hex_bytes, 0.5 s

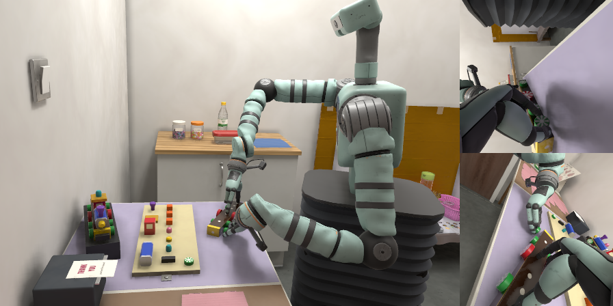R 35 479 1061, 0 100 0, -38 0 -92, 58, tips 13 -11 103, 13 82 105, 6 36 62. L 22 499 926, -64 71 30, -40 3 -92, 10, tips 13 -23 104, 13 -54 105, 5 -37 57. Base. Camera 517, 1 27 96, 100 -5 0

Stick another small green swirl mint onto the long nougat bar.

8008008008008008007878008008008008008008008008007B97EF83C8037F4825FFF800800800800800800800800800800800800
